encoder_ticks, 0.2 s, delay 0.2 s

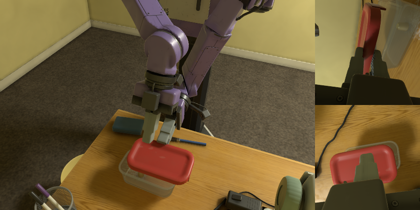R joints 118 -18 42 54 -38 -63 78, 635 91 192, 44 -1 -90, -2 -100 0, 0. L joints 115 -4 23 115 -133 -94 100, 559 103 99, 97 1 -25, -25 0 -97, 16. Torso joints 704. Camera 1021 254 652, -71 -26 -65, -37 93 2
3388,1839,2523,2664,1616,1327,2939,0,3362,1998,2304,3353,531,979,3181,16,704

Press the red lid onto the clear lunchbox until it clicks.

3387,1839,2523,2663,1616,1327,2939,0,3336,1973,2306,3293,509,1025,3153,13,704
